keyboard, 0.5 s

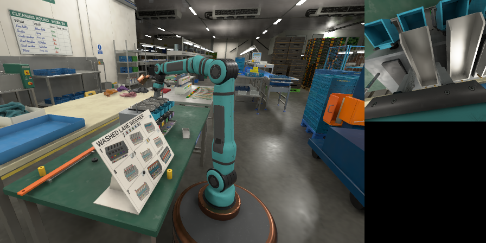R -195 301 1332, -21 98 6, -27 0 -96, 50. Base. Camera 531, 1 34 94, 100 -2 0

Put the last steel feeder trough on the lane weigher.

> d4 r13 s1 z22
